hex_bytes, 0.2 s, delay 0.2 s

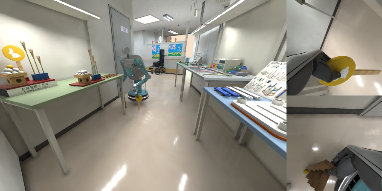R -463 765 2073, 30 64 -71, -19 76 62, 6, tips 13 32 125, 20 52 125, 4 54 125. L -98 699 1683, 46 88 -15, 27 2 96, 4, tips 16 -35 125, 21 -54 126, 5 -54 125. Base. Camera 1036, -1 37 93, 100 1 0

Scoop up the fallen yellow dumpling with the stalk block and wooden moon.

800800800800800800FFF800800800800800800800800800800800800800800800FFF800800800800800800800800800800800800
